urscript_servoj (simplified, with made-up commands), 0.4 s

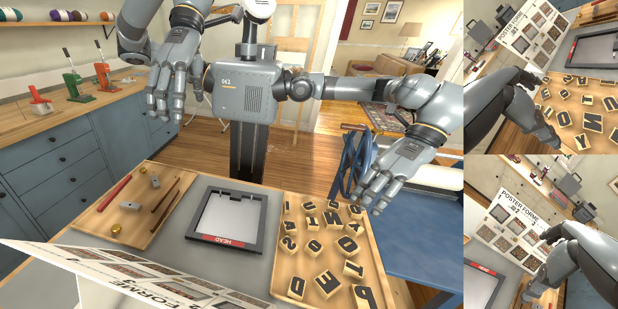R joints 105 45 -59 75 -104 94 -129, 589 2 393, 0 0 -100, 100 0 0, 96, tips 17 -13 122, 29 106 123, 6 107 125, -18 107 121. L joints -3 93 17 107 112 -70 -20, 503 418 210, -5 -3 -100, -80 60 3, 96, tips 17 13 122, 29 -106 123, 6 -107 125, -18 -107 121. Torso joints 647. Base. Camera 945 201 538, -80 -23 -55, -29 96 2
right: servoj([1.8368, 0.7938, -1.0291, 1.3175, -1.8225, 1.6401, -2.2530])
right: rq_move(0)
right: set_thumb([0.017, -0.013, 0.122])
right: set_index([0.029, 0.106, 0.123])
right: set_middle([0.006, 0.107, 0.125])
right: set_ring([-0.018, 0.107, 0.121])
left: servoj([-0.0505, 1.6185, 0.2983, 1.8601, 1.9488, -1.2293, -0.3511])
left: rq_move(0)
left: set_thumb([0.017, 0.013, 0.122])
left: set_index([0.029, -0.106, 0.123])
left: set_middle([0.006, -0.107, 0.125])
left: set_ring([-0.018, -0.107, 0.121])
set_torso([0.647])
set_base([0.000, 0.000, 0.0000])

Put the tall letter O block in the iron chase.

right: servoj([1.8342, 0.7950, -1.0294, 1.3212, -1.8227, 1.6384, -2.2511])
left: servoj([0.1102, 1.6254, -0.0457, 1.8170, 1.9871, -1.0746, -0.5694])
set_torso([0.649])
set_base([0.000, 0.000, -0.0001])
